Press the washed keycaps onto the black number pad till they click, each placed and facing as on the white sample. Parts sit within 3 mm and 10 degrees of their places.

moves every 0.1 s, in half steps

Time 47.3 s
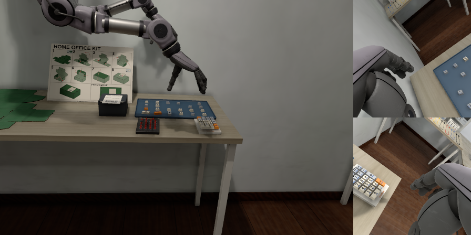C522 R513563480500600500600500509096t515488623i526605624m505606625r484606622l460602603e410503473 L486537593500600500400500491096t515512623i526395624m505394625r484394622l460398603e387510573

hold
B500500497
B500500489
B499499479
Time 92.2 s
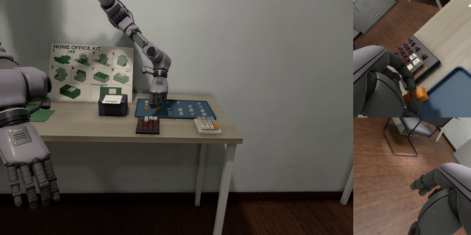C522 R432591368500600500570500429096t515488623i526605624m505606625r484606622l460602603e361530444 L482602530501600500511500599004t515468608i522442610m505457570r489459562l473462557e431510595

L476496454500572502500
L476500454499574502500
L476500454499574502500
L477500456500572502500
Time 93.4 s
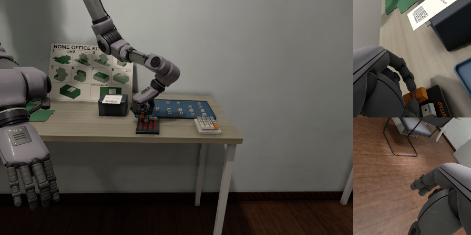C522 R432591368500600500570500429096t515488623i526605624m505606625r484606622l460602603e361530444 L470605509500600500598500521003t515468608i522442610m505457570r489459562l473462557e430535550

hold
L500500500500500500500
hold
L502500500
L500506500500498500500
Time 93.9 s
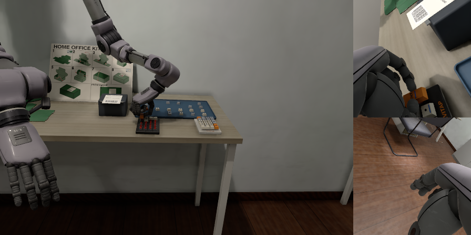C522 R432591368500600500570500429096t515488623i526605624m505606625r484606622l460602603e361530444 L470605508500600500598500521004t515468608i522442610m505457570r489459562l473462557e430535549

L500512500500496500500
L500512500
L500508500
L500504500
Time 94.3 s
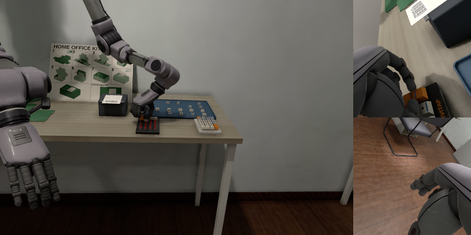C522 R432591368500600500570500429096t515488623i526605624m505606625r484606622l460602603e361530444 L470607508500600500597500523004t515468608i522442610m505457570r489459562l473462557e430535548

hold
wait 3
L500502500
hold
L500502500t500499500i500501500
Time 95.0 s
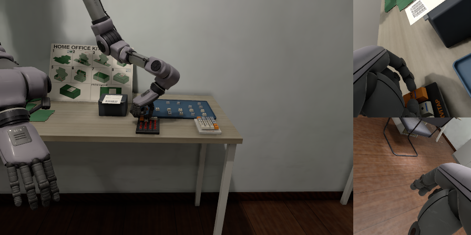C522 R432591368500600500570500429096t515488623i526605624m505606625r484606622l460602603e361530444 L470608509500600500597500523004t515468608i522442610m505457570r489459562l473462557e430535548

L500502500t500501500i500499500
hold
L500502500t500502500i500499500
Lt500502500i500499500
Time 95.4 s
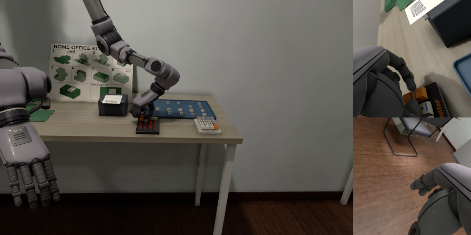C522 R432591368500600500570500429096t515488623i526605624m505606625r484606622l460602603e361530444 L470608509500600500597500523005t515468608i522441610m505457570r489459562l473462557e430535548

L500500500t500504501i500498500
L500492500i500498500
L500486500t500504501
L500490500
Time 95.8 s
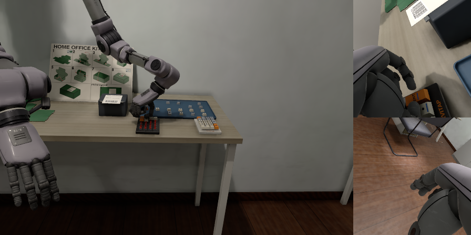C522 R432591368500600500570500429096t515488623i526605624m505606625r484606622l460602603e361530444 L470606509500600500597500523009t515472609i522439610m505457570r489459562l473462557e430535549

Lt500499500i500498500m500500502r500500501l500500501
Lt500497500m500500503r500501503l500500502
Lm500500503l500500502
Li500503500m500500502r500501503l500500502
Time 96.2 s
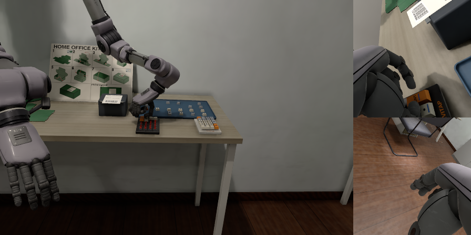C522 R432591368500600500570500429096t515488623i526605624m505606625r484606622l460602603e361530444 L470606508500600500597500523009t515470609i522437610m505457573r489460565l473462558e430535549

L500498500t500495500i499506500
L500498502
L500498502i499506499
Lt500497499i499506499
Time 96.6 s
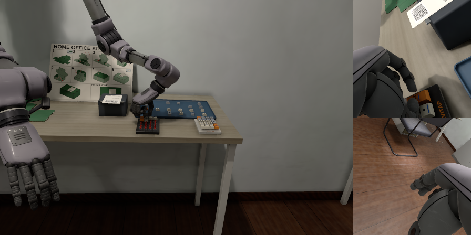C522 R432591368500600500570500429096t515488623i526605624m505606625r484606622l460602603e361530444 L470606509500600500597500523001t515466609i522443610m505457574r489460566l473462559e430535549

L502502500t500497500i499505500
L500506500t500497500i499505500
L500510500t500496500i500503500
L500514500t500496500
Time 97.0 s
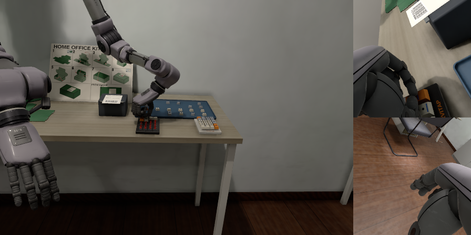C522 R432591368500600500570500429096t515488623i526605624m505606625r484606622l460602603e361530444 L470607509500600500597500523000t515462609i521450610m505457574r489460566l473462559e430535549

L500516500t500495500
L500516498t500500499i500501499
L496520499t501497498i500505497m500500499r500499498l500500499
L496522499t501494497i499508496m500500497r500500497l500500497
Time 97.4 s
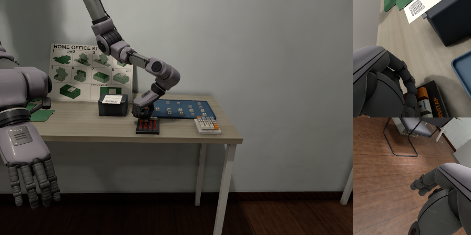C522 R432591368500600500570500429096t515488623i526605624m505606625r484606622l460602603e361530444 L471609509500600500597500523000t516460607i521450608m505457574r489460566l473462559e430535547

Lt501491497i499509496r500500497
Lm500500497r500500497l500500498
Lm500500497r500500497l500500498
Lm500500497r500500497l500500498
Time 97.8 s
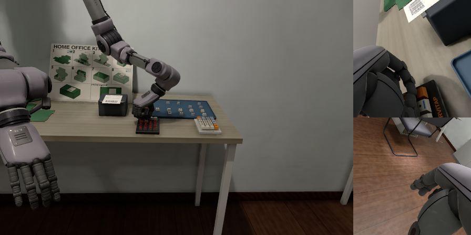C522 R432591368500600500570500429096t515488623i526605624m505606625r484606622l460602603e361530444 L471609509500600500597500523000t515460606i521451607m505457570r489460562l473462556e430535547

L496514499
L496494499t501497499i500502499m500500501r500499500
L498472507498498500500t501506502i501492502m500500504r500500504l500500503
L511462538498494500500t500512503i501485502m500500506r500500506l500500505
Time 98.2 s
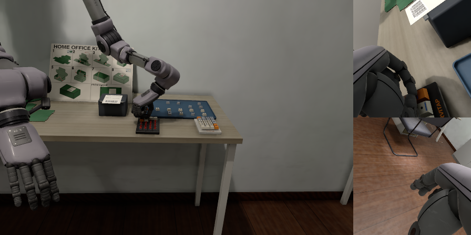C522 R432591368500600500570500429096t515488623i526605624m505606625r484606622l460602603e361530444 L470606509500600500597500523000t515461607i521449608m505457570r489460561l473462555e430535550

L528466580500490500500t500512503i502486502
L539480608500486500500t500507501
L541492618500484500500t500502499
L541500618500482500500
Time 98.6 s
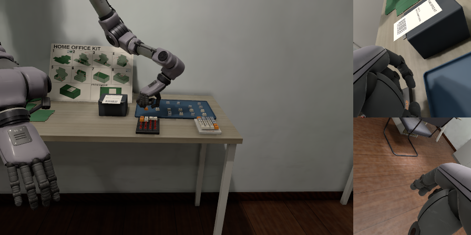C522 R432591368500600500570500429096t515488623i526605624m505606625r484606622l460602603e361530444 L477602528500600500595500532011t516472609i522435610m505457574r489460566l473462560e436527569

L540502612500484500500
L534512597498486500500
L527522578498490500500
L515532546500494500500
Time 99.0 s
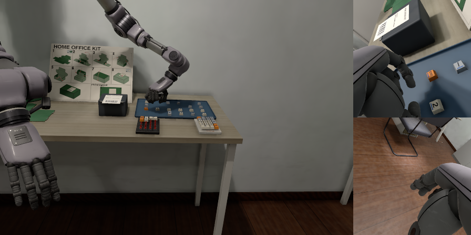C522 R432591368500600500570500429096t515488623i526605624m505606625r484606622l460602603e361530444 L484604549500600499591500541011t516472608i522435610m505457574r489460566l473462560e441518578

L505532521
L499522504
hold
hold
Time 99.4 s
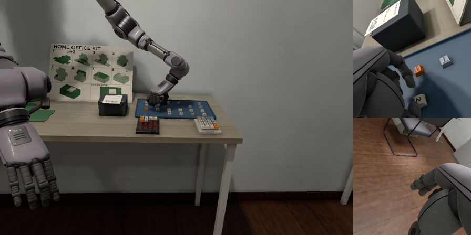C522 R432591368500600500570500429096t515488623i526605624m505606625r484606622l460602603e361530444 L485608551500600500591500542011t516472608i522435610m505457574r489460566l473462560e442520575

hold
L501510498
L502518500500498500500
L500520498
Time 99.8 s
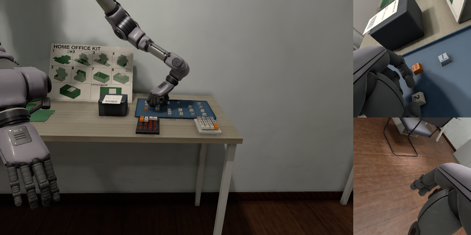C522 R432591368500600500570500429096t515488623i526605624m505606625r484606622l460602603e361530444 L485610551500600500590500543011t516472608i522435610m505457574r489460566l473462560e442521573

L498516500t500497500i500502500
L500510500t500494500i500505500
L500506500i500505500
Li500506500
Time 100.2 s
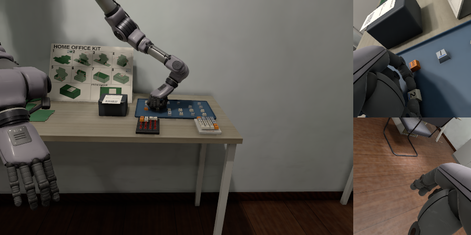C522 R432591368500600500570500429096t515488623i526605624m505606625r484606622l460602603e361530444 L485613551500600500590500543004t516467608i522439610m505457574r489460566l473462560e442522571

Li500506500
L500500500t500502499i500502498
Li500501498m500500498r500500498l500500498
Lm500500497r500500497
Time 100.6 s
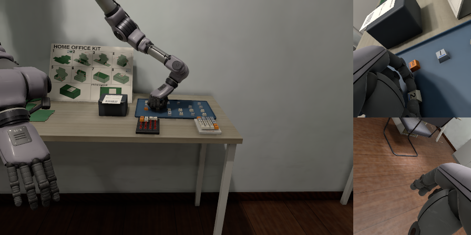C522 R432591368500600500570500429096t515488623i526605624m505606625r484606622l460602603e361530444 L485613551500600500590500543005t515469608i522442609m505457574r489460566l473462559e442522571

Lt501497500i500502500l500500498
Lm500500498
Lt500497500r500500499
L500498500l500500499
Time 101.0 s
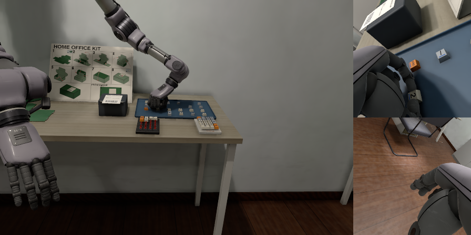C522 R432591368500600500570500429096t515488623i526605624m505606625r484606622l460602603e361530444 L485613551500600500590500543004t516468608i522442610m505457571r489460563l473462557e442522571

L500478498500494500500t500498499
L500458492500484500500
L500454484500464500500
L497464472500442500500
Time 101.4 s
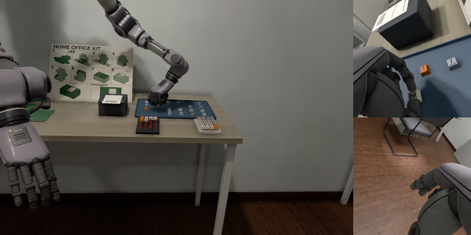C522 R432591368500600500570500429096t515488623i526605624m505606625r484606622l460602603e361530444 L485606550500600500584499554003t515467608i522442610m505457570r489460563l473462556e441518579

L493474465498430500500
L492482461498424500500
L495490462498424500500
L496494460498424500500
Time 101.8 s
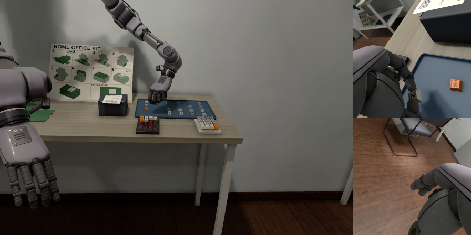C522 R432591368500600500570500429096t515488623i526605624m505606625r484606622l460602603e361530444 L484602542500600501547499588003t515468608i522442610m505457570r489460562l473462556e438509592

L497496462498424499500
L497500462498424499500
L495500464498424499500
L495500462498426499500
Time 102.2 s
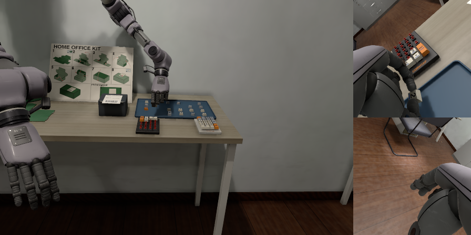C522 R432591368500600500570500429096t515488623i526605624m505606625r484606622l460602603e361530444 L483602535499600501495499600003t515468608i522442610m505457570r489460562l473462556e431507598

L494500460498426499500
L496500458500424498500
L496500458500424498500
L496498460499424496500
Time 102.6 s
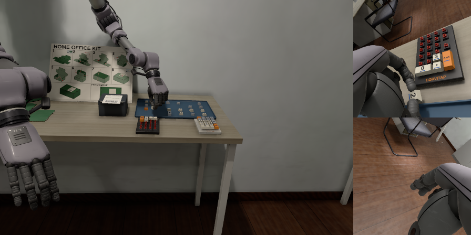C522 R432591368500600500570500429096t515488623i526605624m505606625r484606622l460602603e361530444 L482602527499600500445499584003t515467608i522442610m505457570r489460562l473462556e415518594

L496500460499424496500
L496500460500424498500
L496500460501424498500
L496500460501424498500
